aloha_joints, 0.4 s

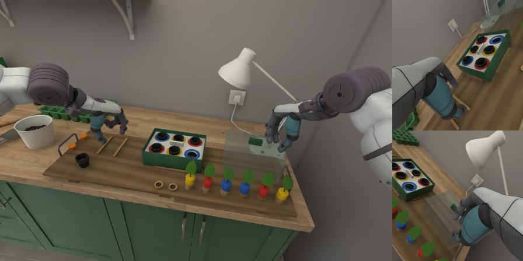R joints 118 78 -63 110 90 -77 14, 672 -413 1144, -1 0 -100, 94 34 -1, 25, tips 21 35 153, 34 81 154, 9 81 154. L joints 140 58 -100 122 77 -58 37, 687 146 1066, 7 1 -100, -85 53 -5, 32, tips 21 -22 153, 22 -94 154, 9 -54 93. Torso joints 382. Base. Camera 172 -193 1488, 82 6 -56, 13 -99 8
[2.448, 1.014, -1.737, 2.122, 1.347, -1.017, 0.645, 0.27, 0.021, -0.022, 0.153, 0.022, -0.094, 0.154, 0.009, -0.054, 0.093, 2.053, 1.354, -1.095, 1.925, 1.564, -1.342, 0.240, 0.21, 0.021, 0.035, 0.153, 0.034, 0.081, 0.154, 0.009, 0.081, 0.154, 0.382, 0.000, 0.000, 0.000]

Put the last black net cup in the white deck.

[2.496, 1.234, -1.739, 2.236, 1.328, -1.127, 0.748, 0.27, 0.021, -0.022, 0.153, 0.022, -0.093, 0.154, 0.009, -0.055, 0.093, 2.053, 1.354, -1.095, 1.924, 1.563, -1.343, 0.240, 0.21, 0.021, 0.035, 0.153, 0.034, 0.081, 0.154, 0.009, 0.081, 0.154, 0.383, 0.000, 0.000, 0.000]
